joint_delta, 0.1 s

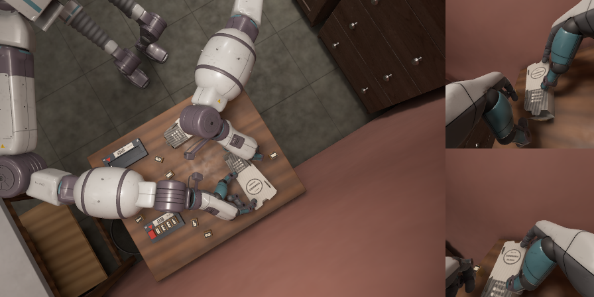R joints 101 60 -65 94 69 -37 70, 906 -284 62, 23 68 -70, 95 -32 0, 56, tips 25 6 154, 23 111 155, 9 54 91. L joints 119 6 -83 85 40 -99 82, 828 -172 54, 6 12 -99, -98 -19 -8, 30, tips 27 -23 136, 24 -94 138, 8 -54 93. Torso joints 278. Base. Camera 819 -267 1002, -5 6 -100, 82 57 0

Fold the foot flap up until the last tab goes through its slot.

R496496496498490500507498t497500500i499498500m500500500 L493510501532497483515501t498501501i500500500m500500500 B500500500
